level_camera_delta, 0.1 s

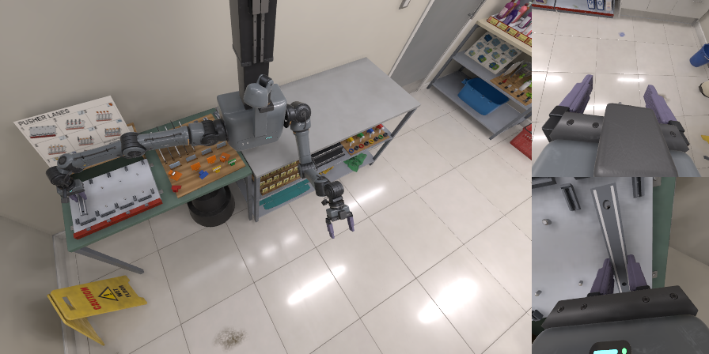R -918 1160 519, -12 99 -7, -87 -14 -47, 27. L 401 1074 329, 26 62 -74, -94 0 -33, 94. Base. Camera 2075, 4 87 50, 100 -4 0

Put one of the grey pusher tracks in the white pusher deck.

R500503500500500500473 L500504499 B500500500
